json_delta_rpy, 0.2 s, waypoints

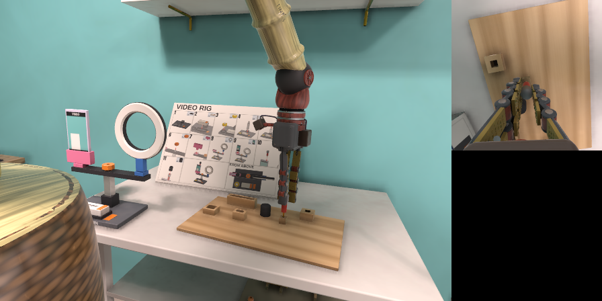R 558 -338 881, -1 0 -100, -97 26 1, 16. Camera -148 -388 1142, 94 27 -22, 28 -96 3

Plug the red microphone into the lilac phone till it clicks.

{"arm": {"position": {"x": 0.0, "y": 16.3, "z": 36.1}, "rotation": {"roll": -0.3, "pitch": -0.2, "yaw": 1.5}, "grip": 0.06}}
